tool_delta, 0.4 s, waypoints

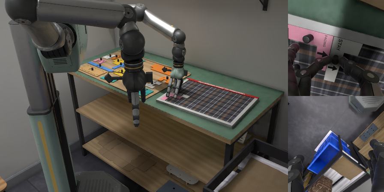R -51 534 890, 0 100 0, -1 0 100, 126, tips 0 -75 145, 23 74 147, 0 74 147, -23 74 147. L 152 834 1578, -3 100 -5, 49 6 87, 11, tips 0 14 144, 23 -78 145, 0 -15 147, -23 -83 144. Base. Camera 873, -2 48 88, 100 5 0

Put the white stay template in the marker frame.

R500500500500500500500 L500500501500500500514t500509500i500487493m500493500r500490493 B500500500
